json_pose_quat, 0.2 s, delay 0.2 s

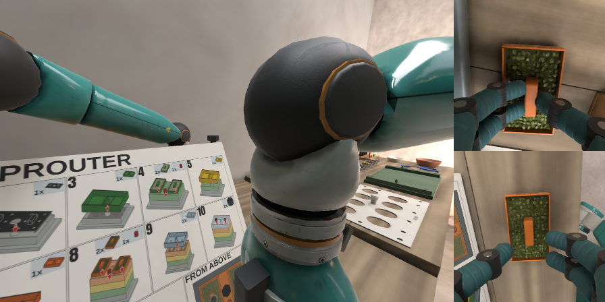R 300 -39 86, 0 0 -100, -83 -56 1, 31, tips 0 -25 146, 12 23 147, -12 23 147. L 618 162 38, 0 0 -100, 70 -71 0, 7, tips 0 14 145, 12 -10 146, -12 -11 146. Base. Camera 201 4 313, 98 5 -20, 5 -100 0
{"right": {"position": [0.300, -0.039, 0.086], "rotation": [0.003, 0.883, -0.470, -0.001], "gripper": 0.031, "thumb": [0.000, -0.025, 0.146], "index": [0.012, 0.023, 0.147], "middle": [-0.012, 0.023, 0.147]}, "left": {"position": [0.618, 0.162, 0.038], "rotation": [0.000, 0.926, 0.378, 0.001], "gripper": 0.007, "thumb": [0.000, 0.014, 0.145], "index": [0.012, -0.010, 0.146], "middle": [-0.012, -0.011, 0.146]}, "base": [0.000, 0.000, 0.000]}

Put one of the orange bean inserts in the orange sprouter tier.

{"right": {"index": [0.012, 0.023, 0.146]}, "left": {"position": [0.619, 0.163, 0.065], "gripper": 0.000, "thumb": [0.000, 0.001, 0.140], "index": [0.012, -0.001, 0.142], "middle": [-0.012, -0.001, 0.142]}}
